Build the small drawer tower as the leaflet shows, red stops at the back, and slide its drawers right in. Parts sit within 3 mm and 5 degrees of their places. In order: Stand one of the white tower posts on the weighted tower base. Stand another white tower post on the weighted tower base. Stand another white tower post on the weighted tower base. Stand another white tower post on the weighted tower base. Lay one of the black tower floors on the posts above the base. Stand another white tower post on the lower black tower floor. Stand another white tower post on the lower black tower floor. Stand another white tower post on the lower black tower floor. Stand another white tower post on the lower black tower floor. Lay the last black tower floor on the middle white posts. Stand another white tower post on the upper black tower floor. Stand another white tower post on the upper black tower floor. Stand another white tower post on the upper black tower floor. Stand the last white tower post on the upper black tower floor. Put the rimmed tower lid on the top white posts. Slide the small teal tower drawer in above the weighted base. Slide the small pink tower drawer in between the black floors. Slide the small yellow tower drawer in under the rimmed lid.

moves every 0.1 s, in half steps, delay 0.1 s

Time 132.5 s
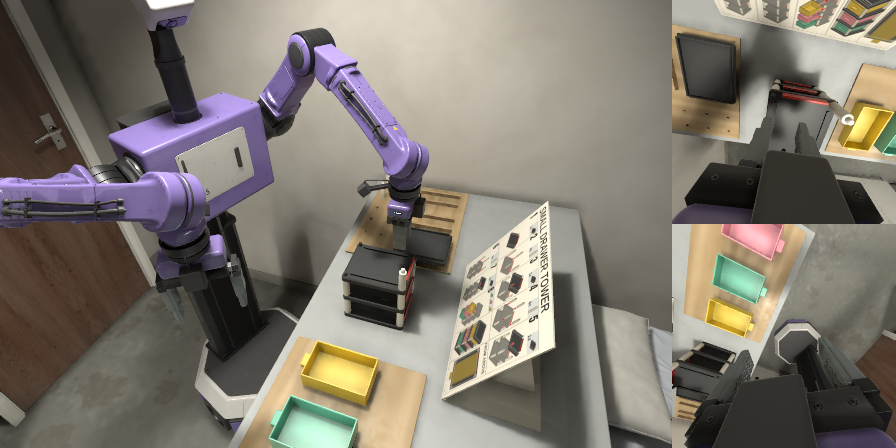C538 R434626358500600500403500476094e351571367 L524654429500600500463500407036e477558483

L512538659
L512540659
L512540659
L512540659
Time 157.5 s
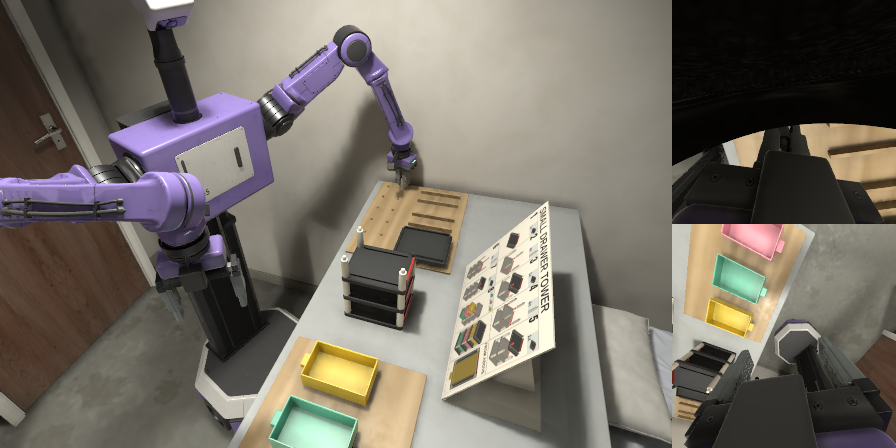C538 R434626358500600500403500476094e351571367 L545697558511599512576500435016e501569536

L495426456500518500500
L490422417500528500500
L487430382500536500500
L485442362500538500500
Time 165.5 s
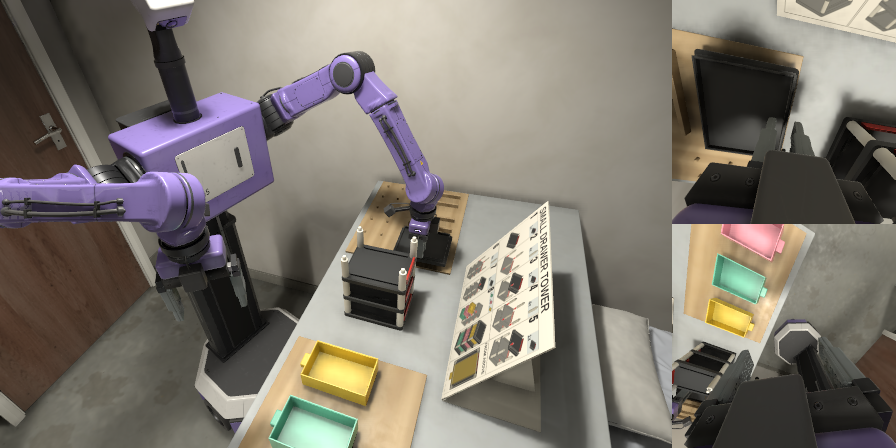C538 R434626358500600500403500476094e351571367 L542693457500600500463500407024e501575495

hold
L500502500500500500476
hold
L500502500
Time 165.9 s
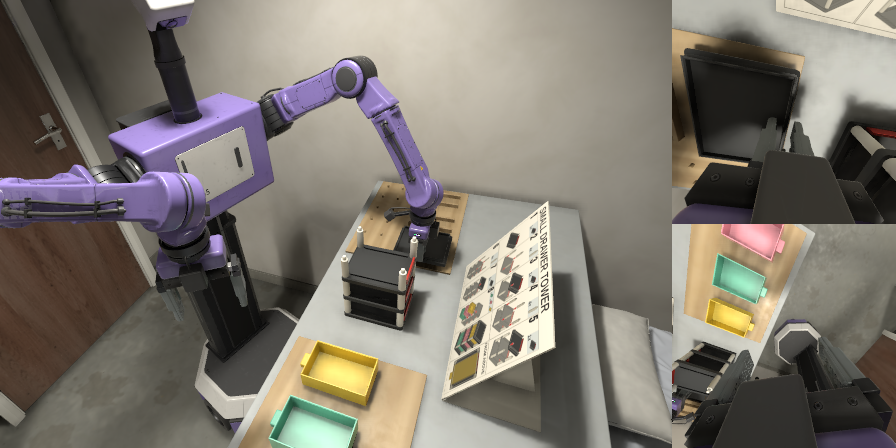C538 R434626358500600500403500476094e351571367 L542696457500600500463500407009e501577494

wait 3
L499478499
L495452494
L488416481
L476392468
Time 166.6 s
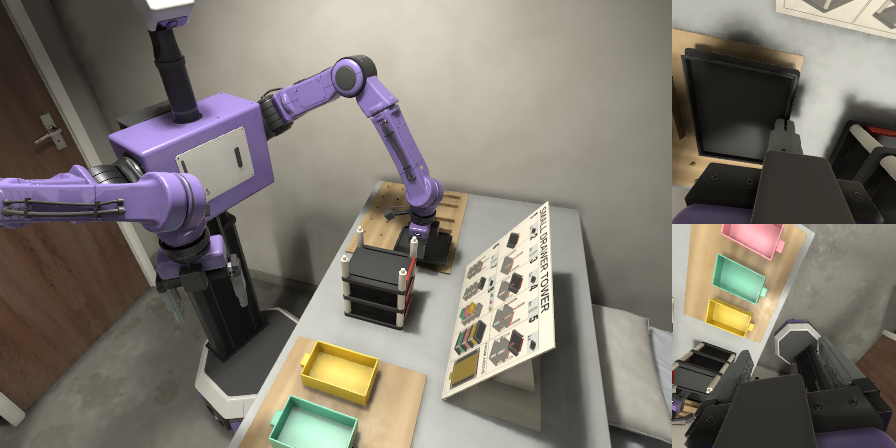C538 R434626358500600500403500476094e351571367 L542694457500600500463500407002e501575495

L468376453
L461372446
L460372442
L459374440
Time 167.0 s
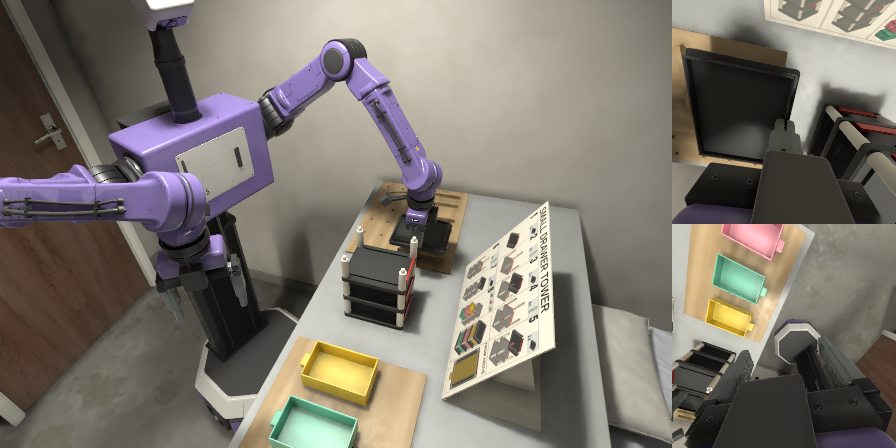C538 R434626358500600500403500476094e351571367 L538677451500600500463500407002e494565495

L458374439
L456376437501500499500
L452384430
L447396421e456476481
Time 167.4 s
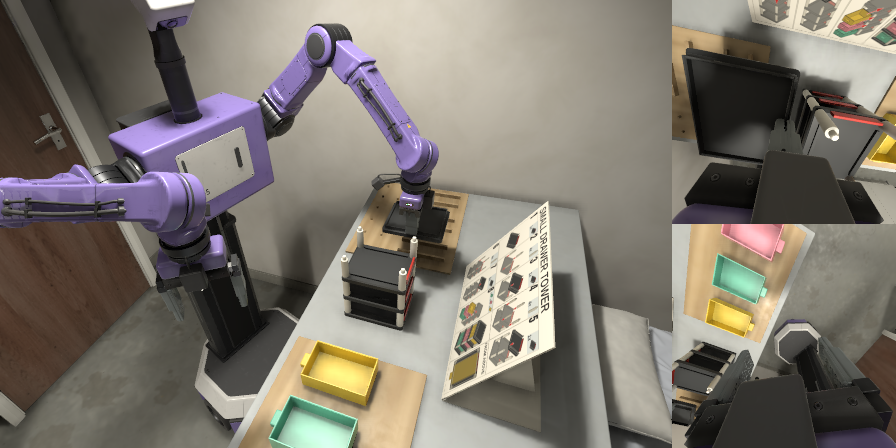C538 R434626358500600500403500476094e351571367 L532658442500600500463500407002e486557495

L438420408
L430440396
L423460389
L423472389
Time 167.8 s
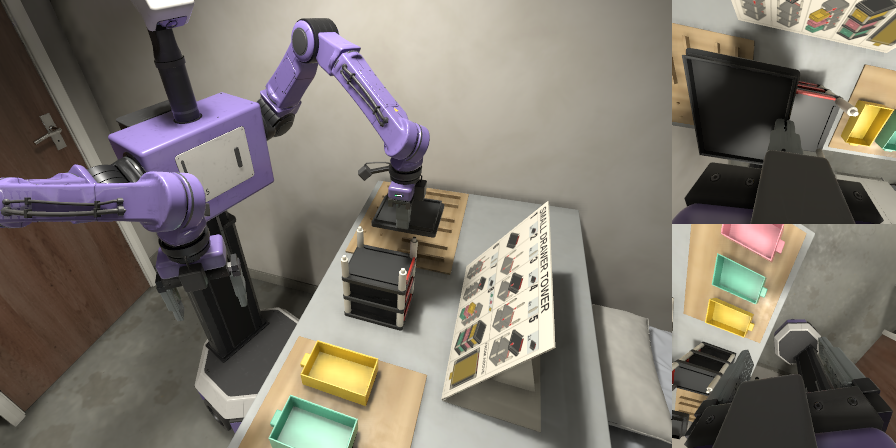C538 R434626358500600500403500476094e351571367 L524644429501600501463501407002e479554491

L435498408
L454518434500500500500
L473526462
hold
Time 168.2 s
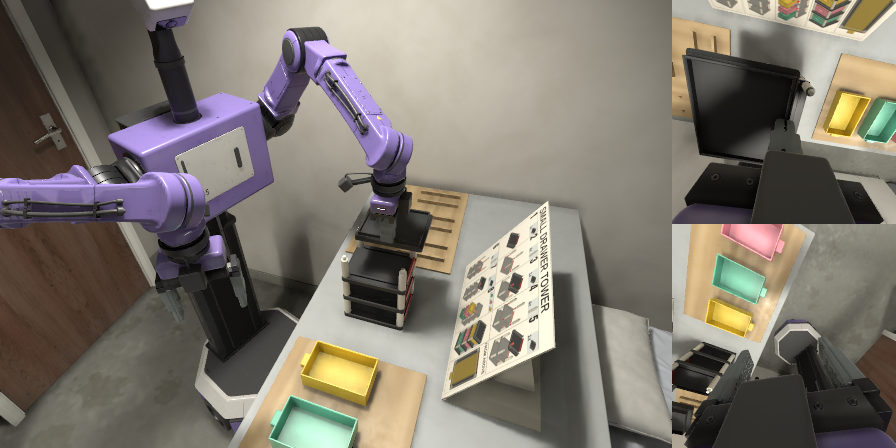C538 R434626358500600500403500476094e351571367 L514642414501600501463501407002e474557482

hold
hold
hold
L482504492501500499500
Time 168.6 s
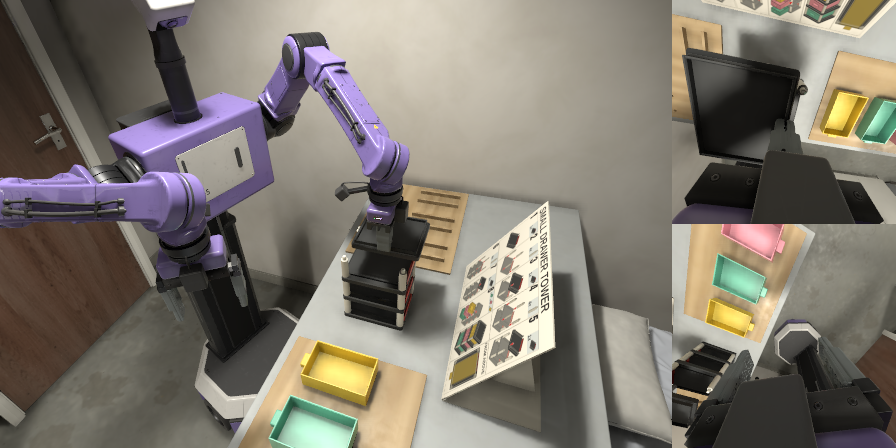C538 R434626358500600500403500476094e351571367 L512645412501600501463501407002e474559480

L467510484
L457516480
L460518480501500499500
L471514486
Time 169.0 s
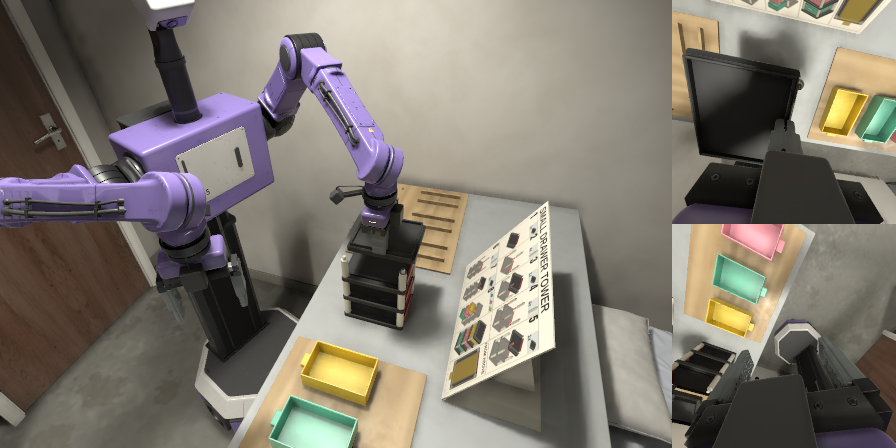C538 R434626358500600500403500476094e351571367 L509646410501600501463502407002e472559478

hold
hold
hold
hold
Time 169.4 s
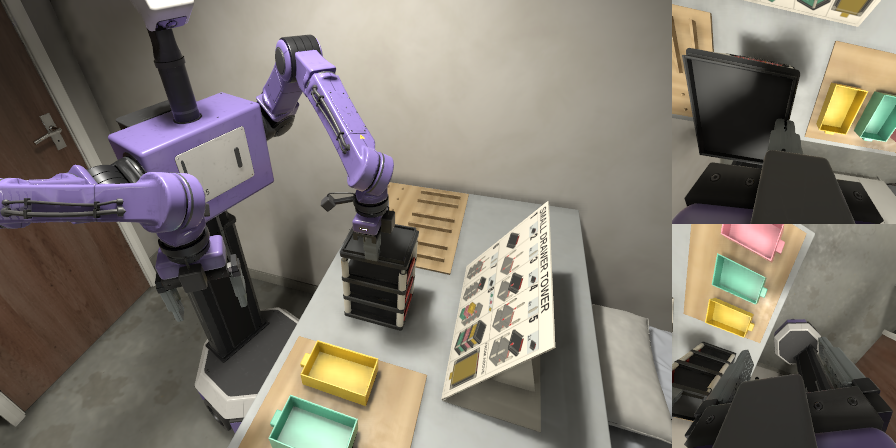C538 R434626358500600500403500476094e351571367 L505648408501600502463502407002e471559477

hold
L500500500
hold
L501502501
L501504501
L501508501
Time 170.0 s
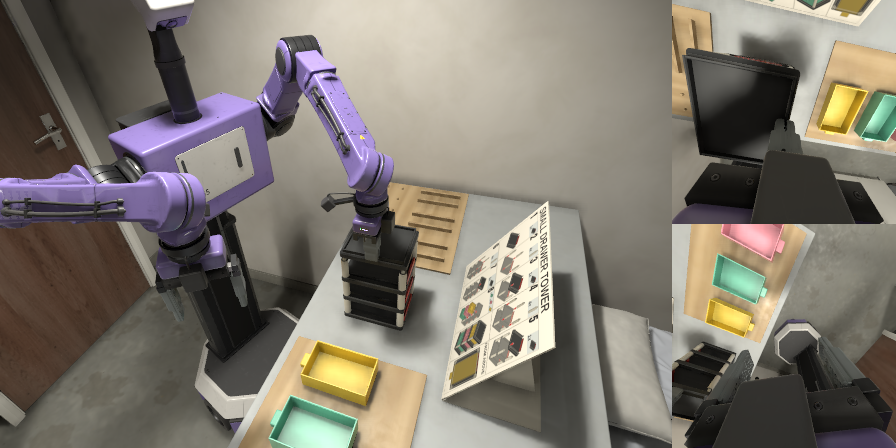C538 R434626358500600500403500476094e351571367 L505648408501600502463502407002e471559477

L500510500
L500514500
L500514500
L499514501
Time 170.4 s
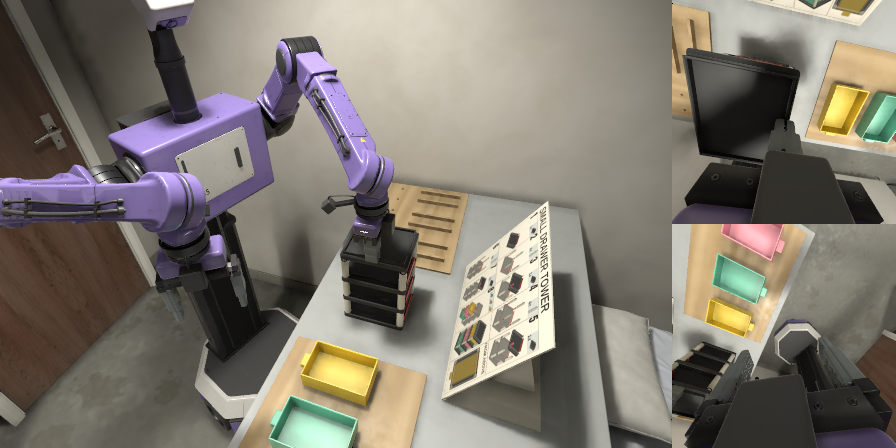C538 R434626358500600500403500476094e351571367 L506650408501600502463502407002e471560476

L499512501
L499510501
hold
hold
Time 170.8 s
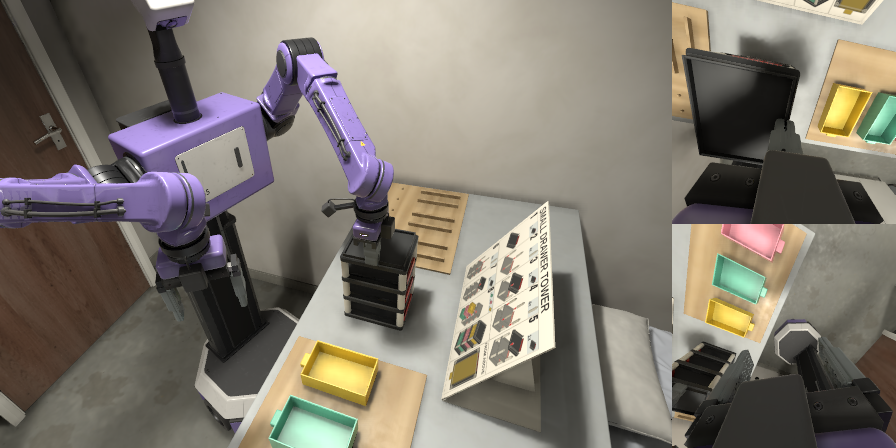C538 R434626358500600500403500476094e351571367 L505651408501600502463502407002e471561476

hold
L500500500
hold
hold
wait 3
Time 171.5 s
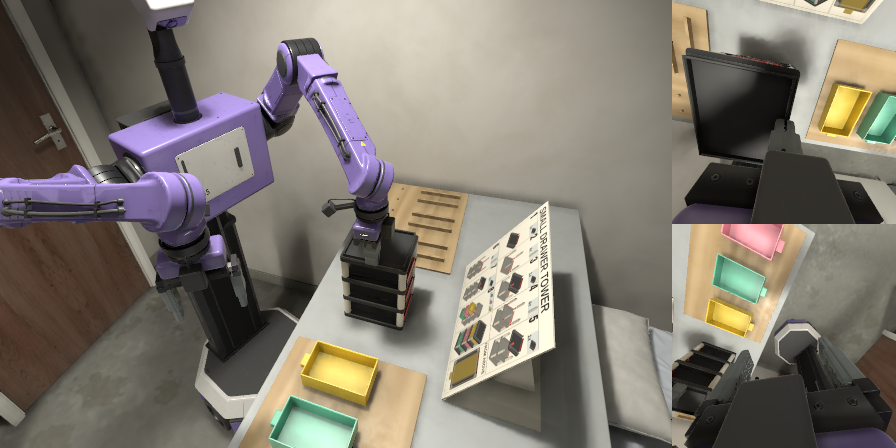C538 R434626358500600500403500476094e351571367 L505652408501600502463502407002e471561476

L501498501
L501498501501500499512
hold
hold
hold
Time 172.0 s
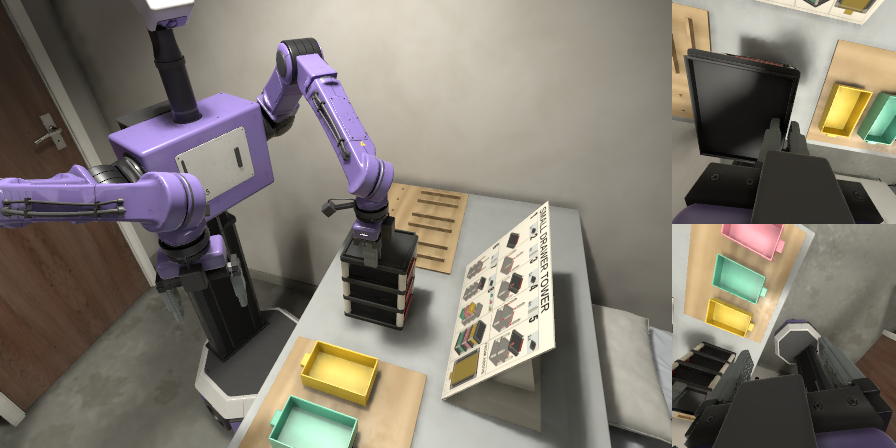C538 R434626358500600500403500476094e351571367 L505651408501600502463503407014e471561476

L500496500500500500522
L500472500
L500446500
L500424500
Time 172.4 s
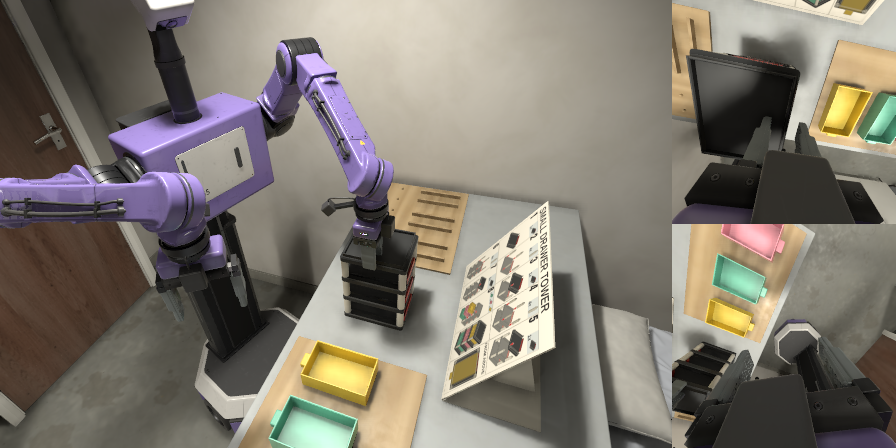C538 R434626358500600500403500476094e351571367 L506650408502600502463503407036e471560476

L499418501
L500436500
hold
L500484500500500500500
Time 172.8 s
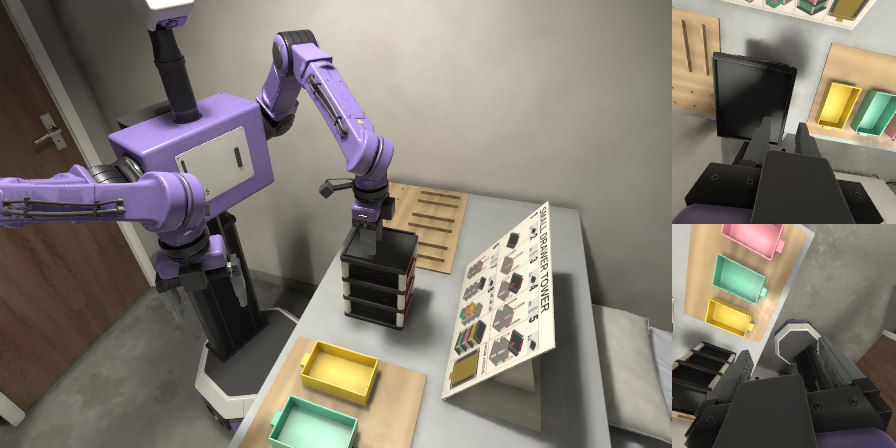C538 R434626358500600500403500476094e351571367 L505639409502600502463503407036e469557478

hold
L500498500
hold
B499500500
B491500503
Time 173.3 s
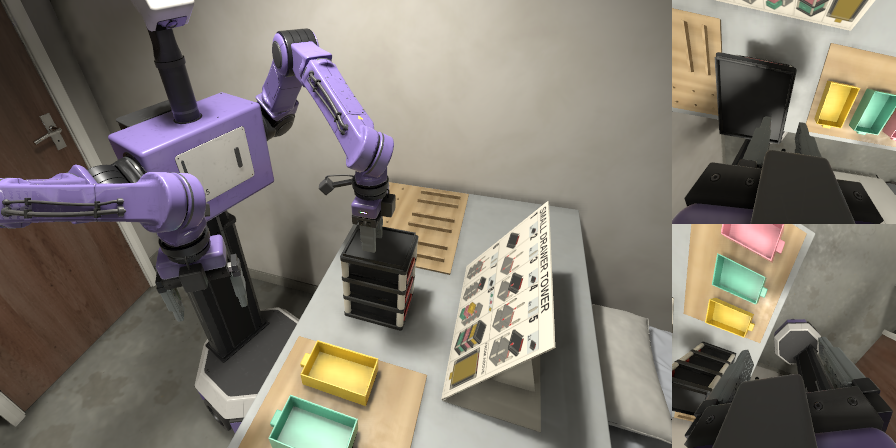C538 R434626358500600500403500476094e351571367 L505638408502600502463503407036e469557479

B477500508
B461500514
B449499517
B442499520
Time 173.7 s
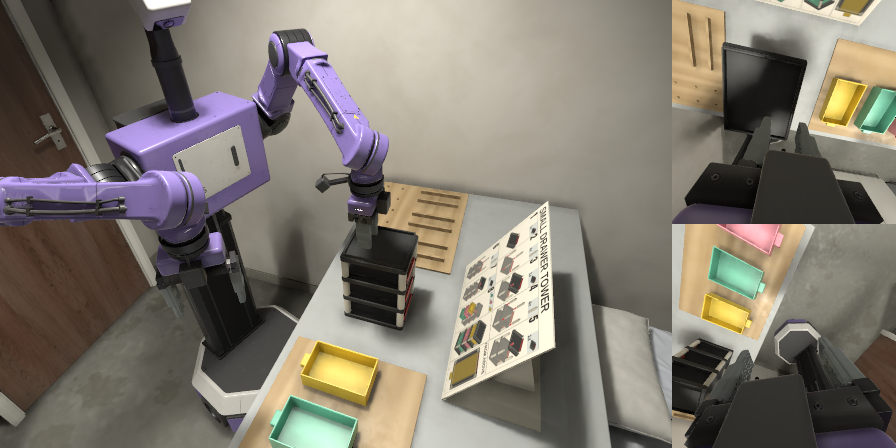C538 R432627363499600501403500474094e347571372 L502639414501600503465503406036e463557485

B442499519
B448499516
B460499513
B476500508
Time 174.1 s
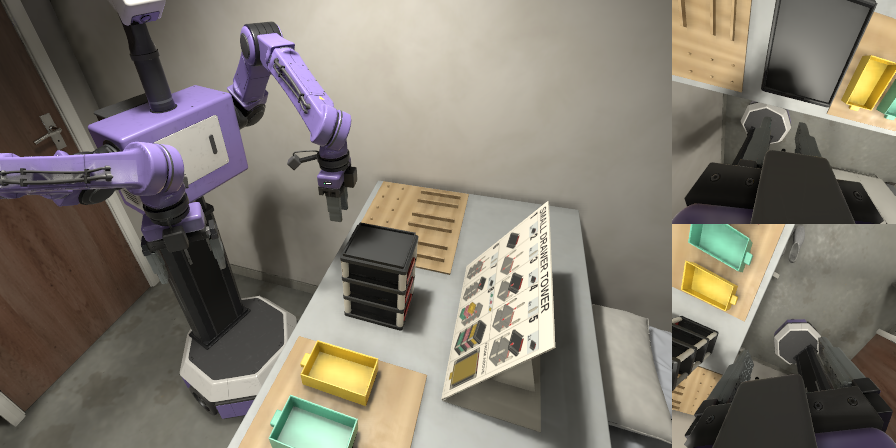C538 R419625382500600500405500469094e336571384 L486637437502600502470502405036e445557504

hold
hold
hold
hold
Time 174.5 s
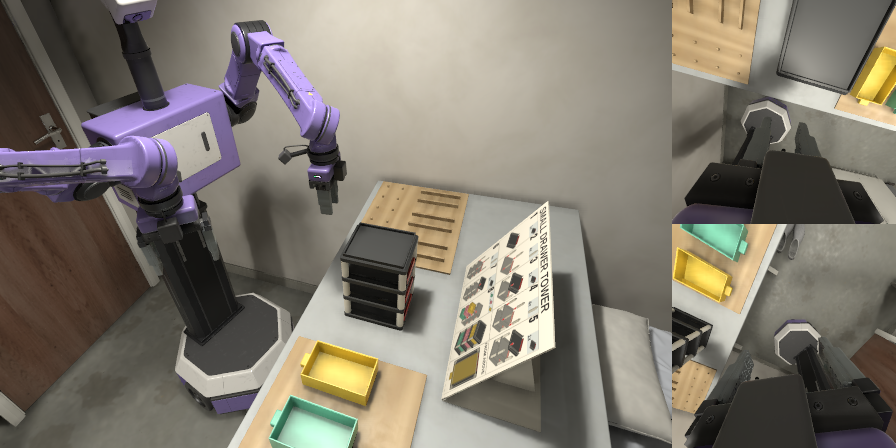C538 R416626386500600500405500468094e332571387 L483637442502600502471502404036e440556509

hold
hold
hold
hold
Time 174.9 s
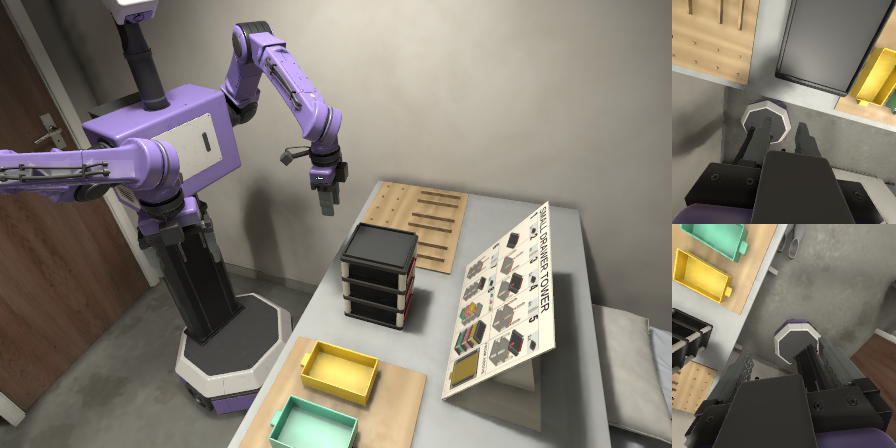C538 R416626385500600500405500468094e332571387 L483637442502600502471503404036e441557508

hold
hold
hold
hold
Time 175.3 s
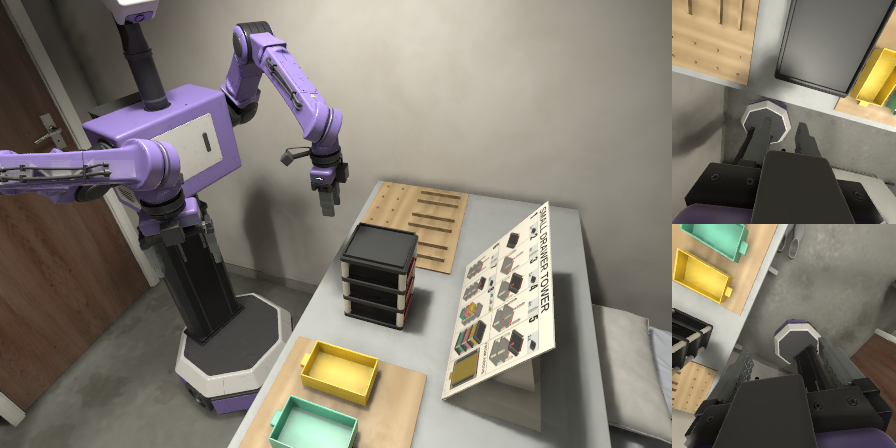C538 R417626385500600500405500468094e332571387 L483638441501600502471503404036e441557508

R502500496497502500500
R506504483493504498500
R512510465483508494500
R521512443472514490500
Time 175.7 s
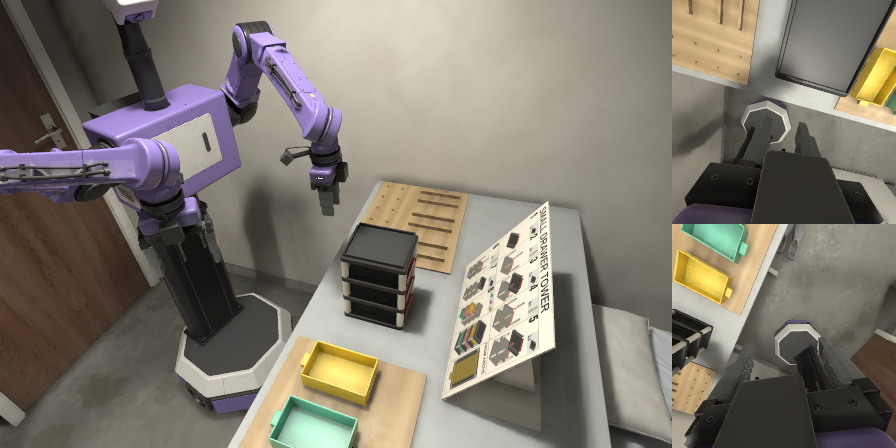C538 R417626385500600499405500469094e333571387 L483638441502600502471503404036e441557508

R529514419461518484500
R540512396447522478500
R551506378438524470500
R563494364430522461500
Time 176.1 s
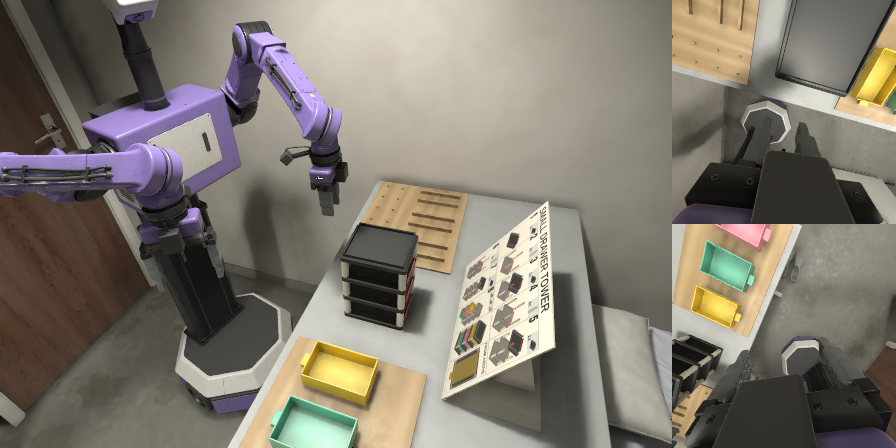C538 R420628375506598482403502476094e333571387 L483638442502600502471503404036e441557508

R573478360424518453500
R584460364422510444500
R598444379422498436500e510506496
R611432405425484430500e510506496
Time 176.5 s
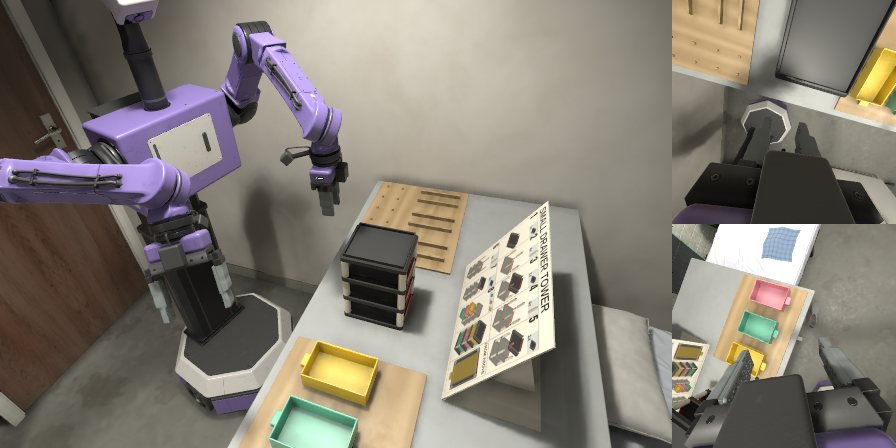C538 R430626354522582447402515484094e335572386 L483638441502600502471503404036e441557508

R620430439430468429500e511504498
R624434479439452433500e512508495
R623446513449438441500e510510493
R611466539461426451500e506514492
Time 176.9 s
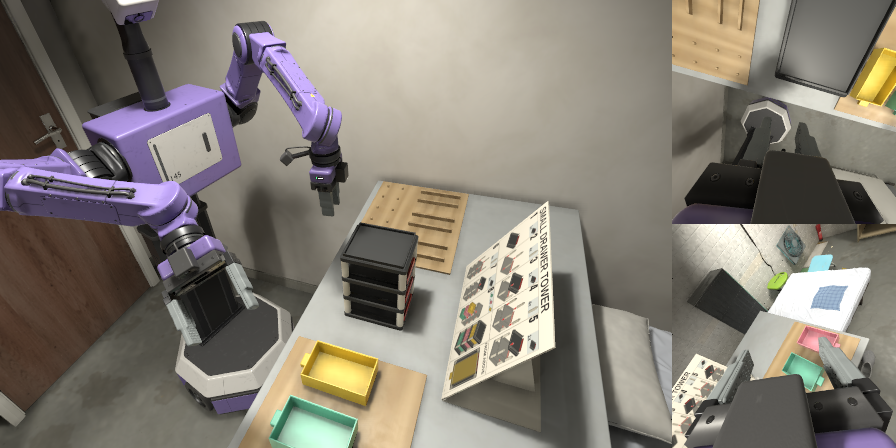C538 R447617341551546427415539464094e337573386 L483638441502600502471503404036e441557508

R594498558470420467500e505518490
R573534574481418485500e501520489
R549572583488418505500e501522489
R523608585495422524500e501522489
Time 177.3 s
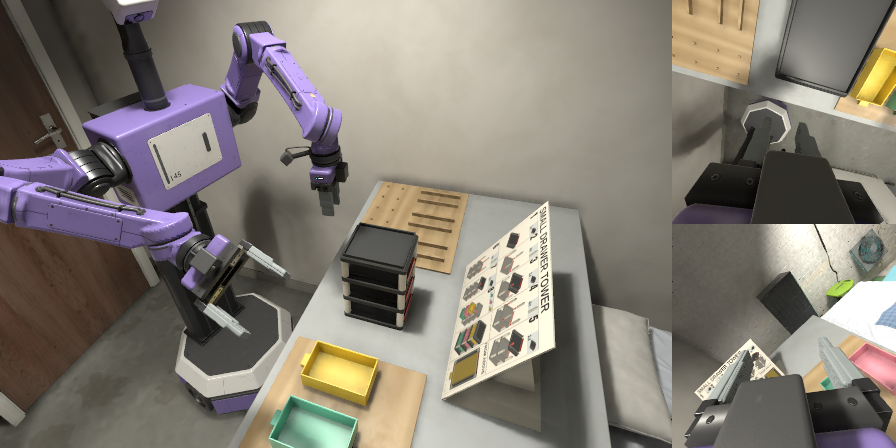C538 R463613348583519447445545430094e338575385 L483638441502600502471503404036e441557508

R495640575497430541500e499522490
R468662559499442555500e499522490
R443674538497456565500
R424674515495468569500e499520490
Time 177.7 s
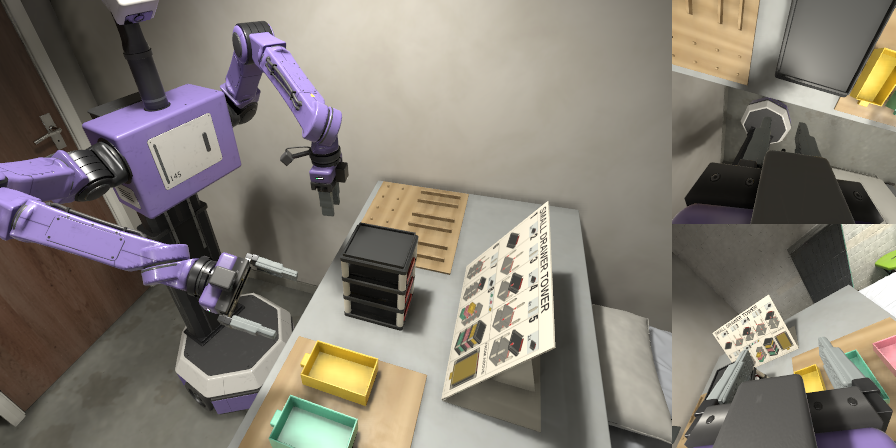C538 R464634360592535483470535411094e339579383 L483638441502600502471503404036e441557509

R410666493494480571500e500518492
R403650477490490569500e499516493
R401630463487498563500e500512494
R406610456483504556500e502510496
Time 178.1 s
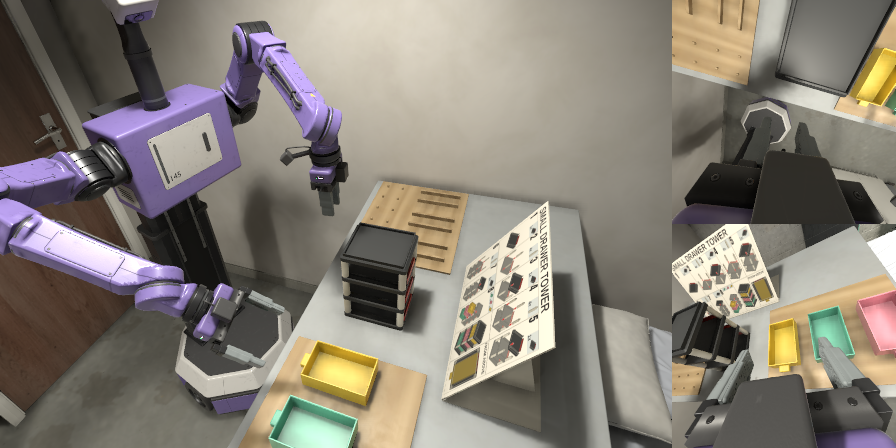C538 R453655361579561491472524407094e339581382 L483638441502600502471503404036e441557509

R414586454484506547500e503508497
R427566456484506539500e501506499
R444546462486506529500e501504499
R462530473491504519500
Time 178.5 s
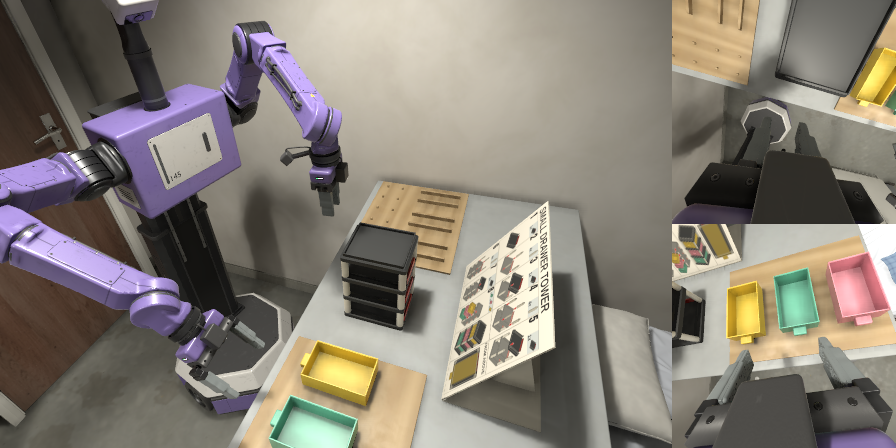C538 R440670354560579484466507406094e338582381 L483638441502600502471503404036e441557508

R478516485494504511500
hold
hold
hold
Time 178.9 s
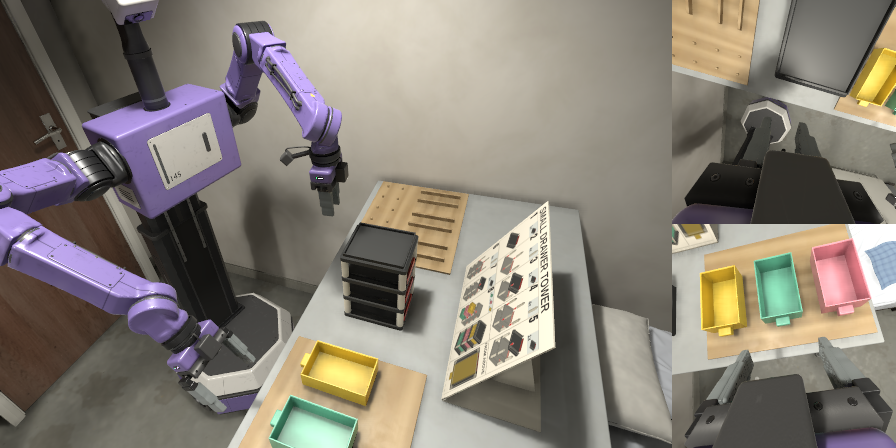C538 R435674350553582480463500407094e339582381 L483638441502600502471503404036e441557508

hold
R513520496500500500478
R529542490
R546572482
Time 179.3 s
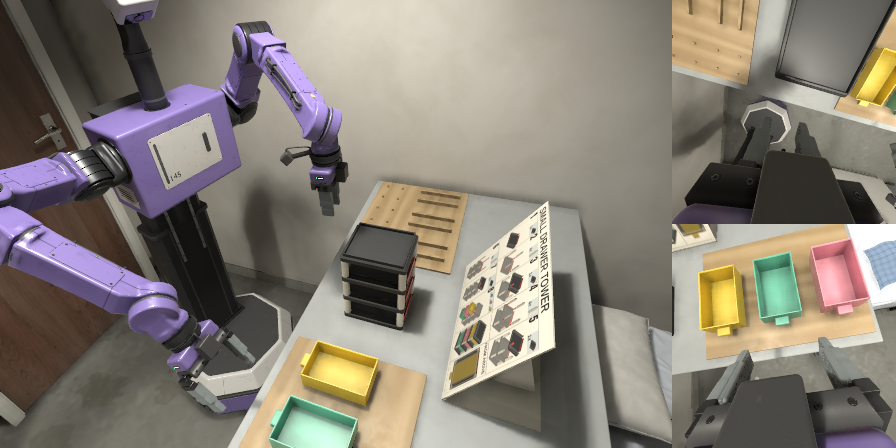C538 R435674350552583479463500407085e339582381 L483638441502600502471503404036e441557508

R561590477
R561592477
R553580481
R535554487
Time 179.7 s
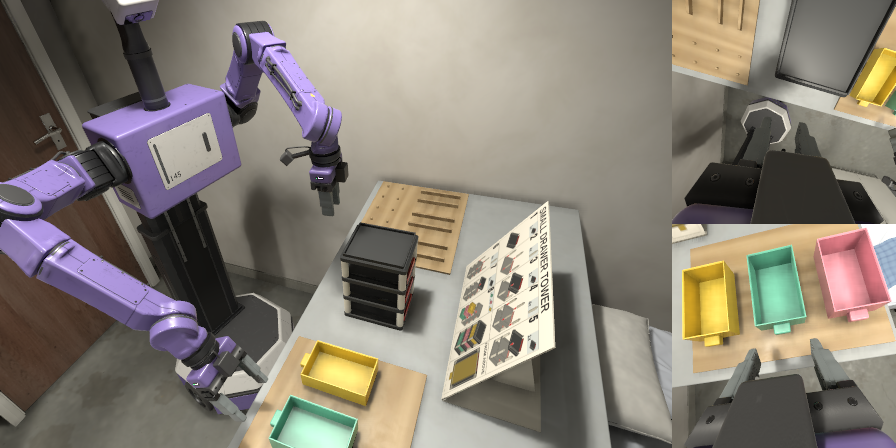C538 R443686348552583479463500407072e351589380 L483638441502600502471503404036e441557508

R520530492
hold
hold
hold
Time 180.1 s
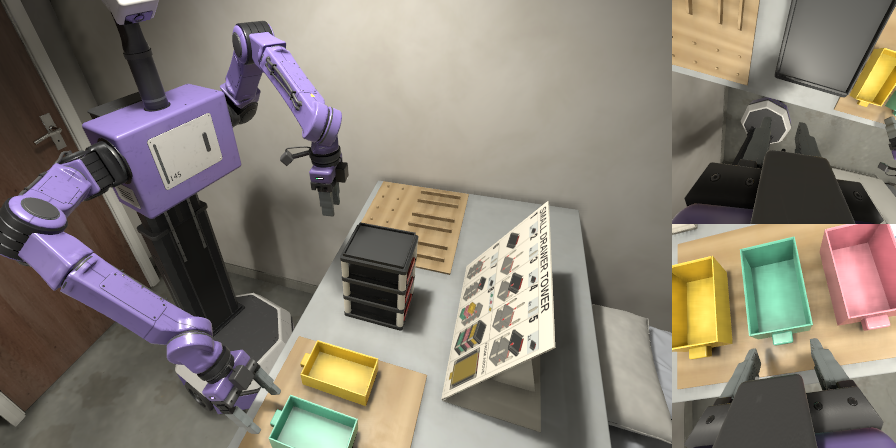C538 R447693346552583479463500407072e357595380 L483638441502600502471503404036e441557508

R500500500
R500502500
R509512495
R519526491
R525536488
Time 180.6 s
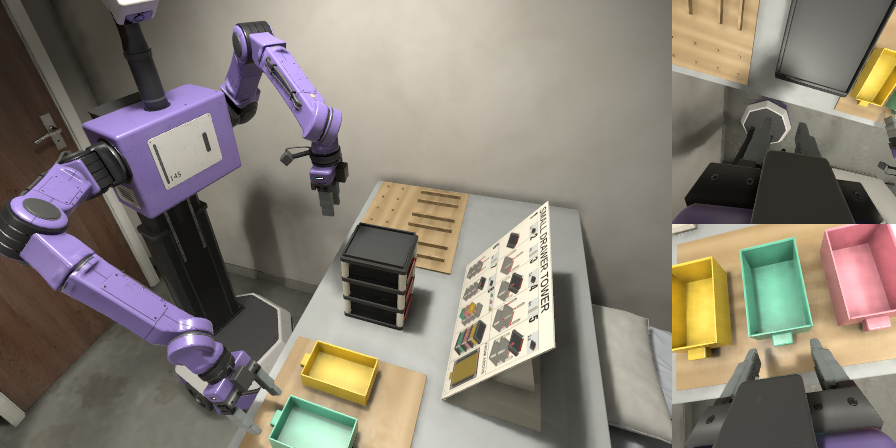C538 R447693346553582479463500407072e357595380 L483638441502600502471503404036e441557508

R525540488
R519530491
hold
hold
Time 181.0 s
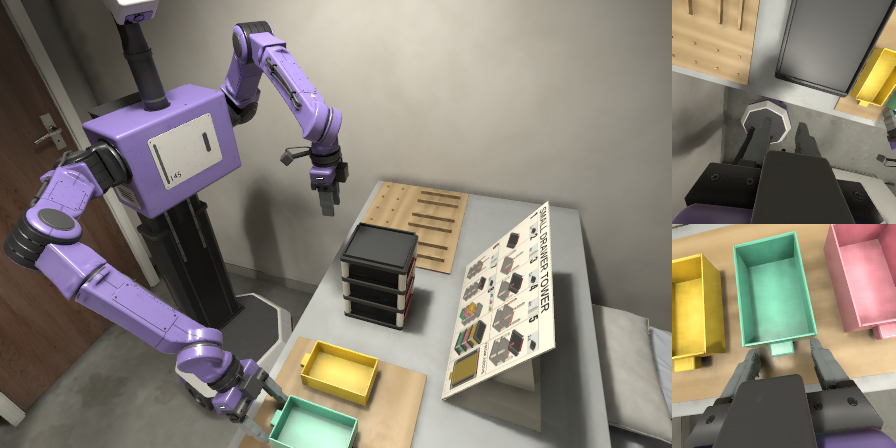C538 R451699344552583479463500407072e361601380 L483638441502600502471503404036e441557509

R500500500500500500460
R500500500500500500460
R501500499500500500460
R501500499500500500466
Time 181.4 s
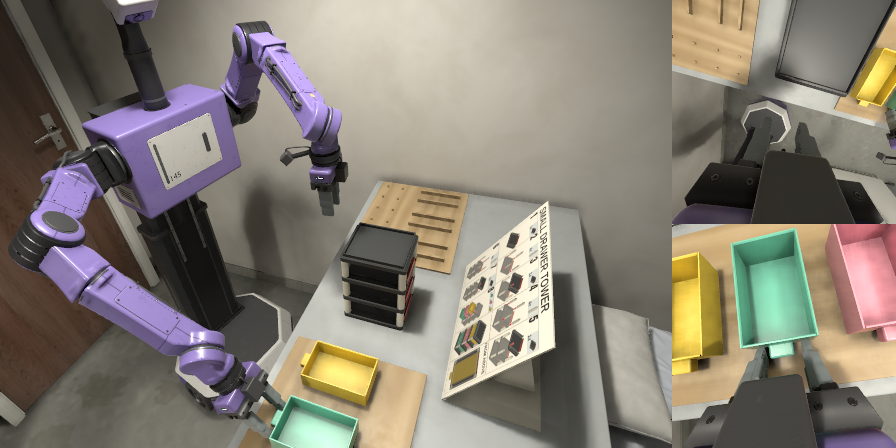C538 R452699344552583479463500407033e361602381 L483638441502600502471503404036e441557508

hold
hold
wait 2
R498476507e492480500 L511506512495510494524
R498452521e487458501 L521512526491520490500
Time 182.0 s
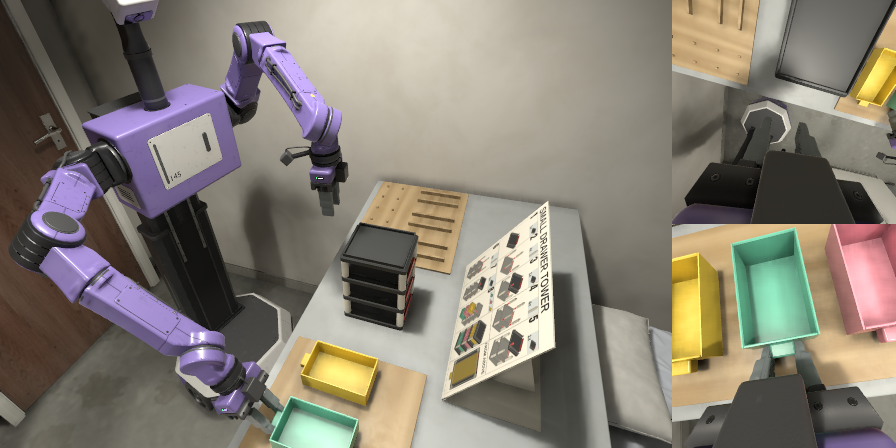C538 R452699344552583479463500407031e361603381 L483638441502600502471503404036e441557508

R493430552e490414512 L534516540485530484500
R487422587e506382530 L537518547484534479500
R479432617e515372543 L540518550483538478500
R473450633e498398534 L540520550483538478500
